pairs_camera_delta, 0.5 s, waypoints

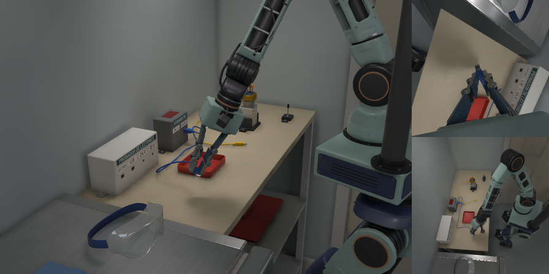R -21 76 1242, -40 85 34, -90 -28 -34, 14. Base. Camera 652, -2 -92 -40

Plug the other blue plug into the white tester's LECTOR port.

position x=-42 y=-3 z=-5 rotation rx=-17.0 ry=+30.9 rz=+17.4 grip=-13
